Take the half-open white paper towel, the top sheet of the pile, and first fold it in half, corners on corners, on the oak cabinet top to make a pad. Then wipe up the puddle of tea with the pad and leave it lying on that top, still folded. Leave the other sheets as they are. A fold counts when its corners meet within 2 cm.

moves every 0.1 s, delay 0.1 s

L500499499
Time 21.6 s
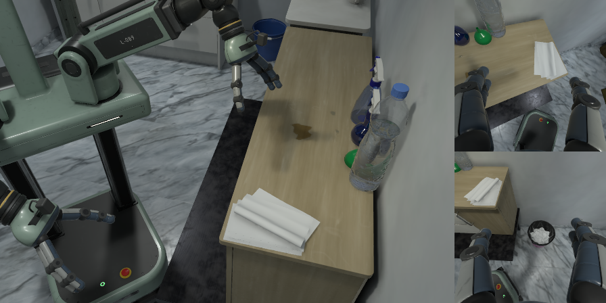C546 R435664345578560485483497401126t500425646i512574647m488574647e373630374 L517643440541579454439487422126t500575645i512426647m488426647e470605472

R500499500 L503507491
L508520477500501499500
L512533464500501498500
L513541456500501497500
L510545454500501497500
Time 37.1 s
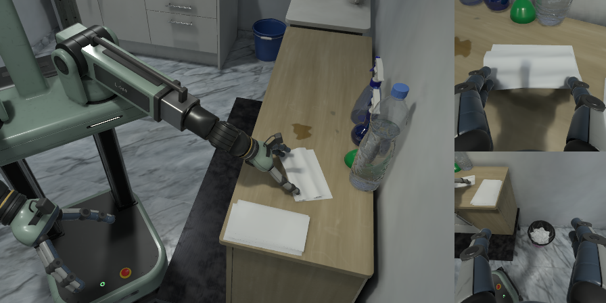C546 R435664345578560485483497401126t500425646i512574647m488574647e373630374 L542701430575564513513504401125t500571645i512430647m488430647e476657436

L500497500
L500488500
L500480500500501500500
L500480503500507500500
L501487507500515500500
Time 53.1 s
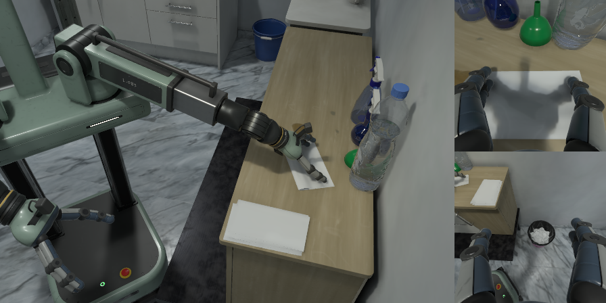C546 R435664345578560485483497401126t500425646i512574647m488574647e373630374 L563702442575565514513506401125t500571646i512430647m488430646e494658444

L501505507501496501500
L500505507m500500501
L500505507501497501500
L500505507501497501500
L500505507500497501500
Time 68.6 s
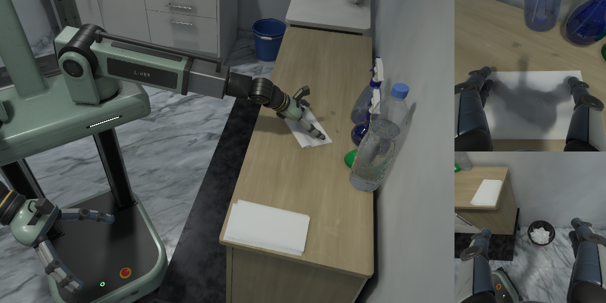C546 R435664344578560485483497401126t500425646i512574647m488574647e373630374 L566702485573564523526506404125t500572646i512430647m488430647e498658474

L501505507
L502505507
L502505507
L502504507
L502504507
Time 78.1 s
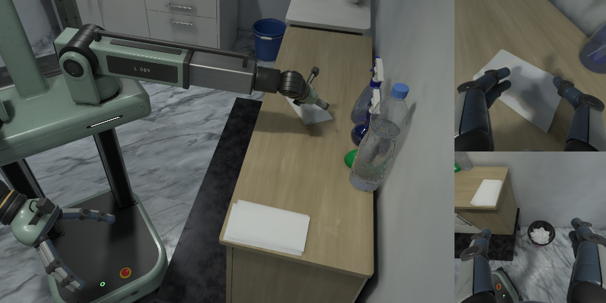C546 R435664345578560485483497401126t500425646i512574647m488574647e373630374 L569694502544567560576508435066t500545645i512462646m488462646e516651470

L498504491501486501500t500499500i500496500
L498509492500487501500m500498500
L498513494500491501500i500498500
L498513496
L499513498
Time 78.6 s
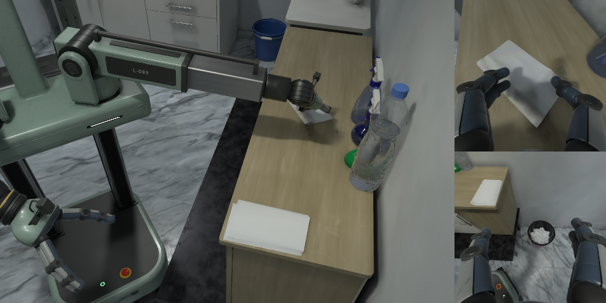C546 R435664345578560485483497401126t500425646i512574647m488574647e373630374 L568697499533567567585509449067t500543645i512459646m488459646e523653464

L499513499
L500512500
L499511500
L498508498
L497505496500501500500
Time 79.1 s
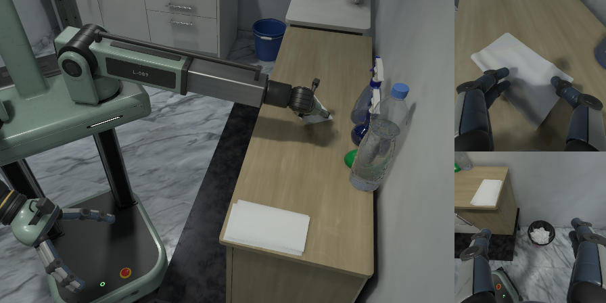C546 R435664345578560485483497401126t500425646i512574647m488574647e373630374 L568702499532567567586510449067t500543645i512459646m488459646e524657463

L496504494
L495504492499502501500
L495504491499502501500m500499500
L495504491499503501500
L495504491m500499501
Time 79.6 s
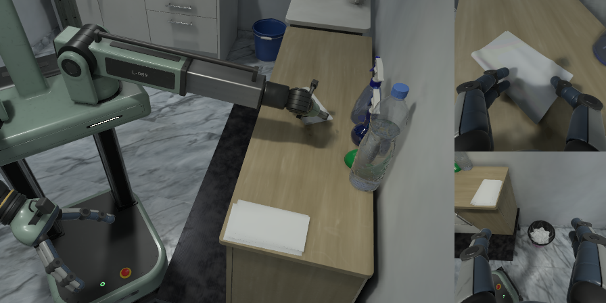C546 R435664345578560485483497401126t500425646i512574647m488574647e373630374 L567702497533567567585509448067t500542645i512459646m488458646e522658462

L495504491500502501500t500501501
Lm500500501
hold
Lm500501500
L499504497499501501500t500502500
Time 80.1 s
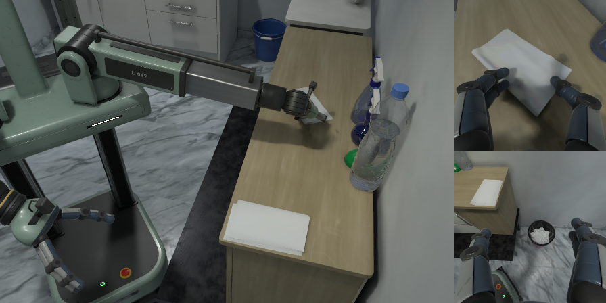C546 R435664345578560485483497401126t500425646i512574647m488574647e373630374 L565702495535566566584509447067t500542646i512459646m488457647e520658460

Lm500502500
hold
L499502498t500508500i500494500m500496500
L500490498t500521499i500482500m500482500
L500478498500501501500t500538496i500471500m500465498
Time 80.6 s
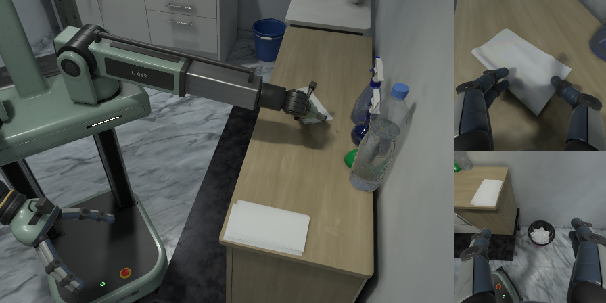C546 R435664345578560485483497401126t500425646i512574647m488574647e373630374 L565701495535567566584509446071t500543646i512456647m488456647e520658460

L501475496500507500500t500537495i500474500m500470498
L500481493499513500500t500515499m500485498
L500490491499519499500m500498500
L500496490499521499500m500502501
L501497490499522498500t500497502
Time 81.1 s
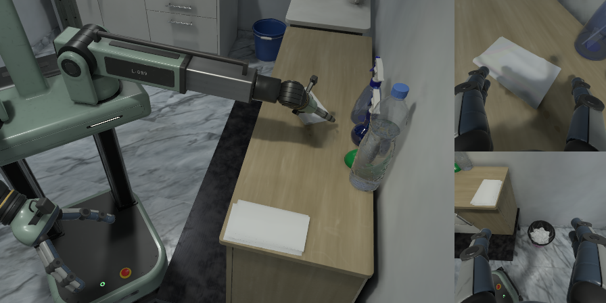C546 R435664345578560485483497401126t500425646i512574647m488574647e373630374 L566695493543567560576509435126t500577644i512426647m488425646e516652461

L501498489499523498500t500498501
L501498489499523499500
L501498489499523499500
L501498490498522499500
L502499490498523499500
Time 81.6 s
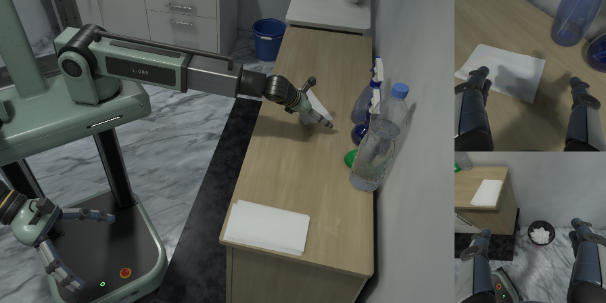C546 R435664345578560485483497401126t500425646i512574647m488574647e373630374 L567695488560567543553507416126t500575646i512426647m488426647e506652466

L502499490498523499500
L502499490499523498500
L501498491499522498500
L501498490499522498500
L502498490498522499500
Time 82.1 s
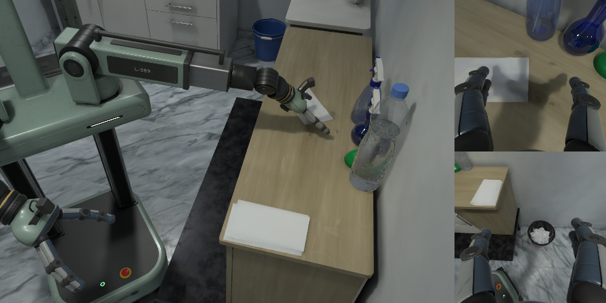C546 R435664345578560485483497401126t500425646i512574647m488574647e373630374 L568695484571567522526505403126t500575646i512426647m488426647e500651473

L502498490498523499500
L502498490498523499500
L502498491499523498500
L503498491499523498500
L503500491499522498500
